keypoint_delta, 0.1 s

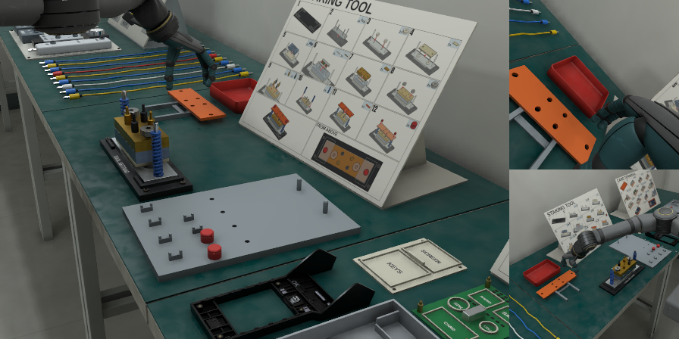R -131 354 1177, -1 100 0, 90 1 44, 66, tips 12 0 105, 17 78 105, 3 78 106. Base. Camera 434, 0 42 91, 100 -1 0

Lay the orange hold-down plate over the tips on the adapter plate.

R503525553499501500507499504t500500500i500500500m500500500 B500500500
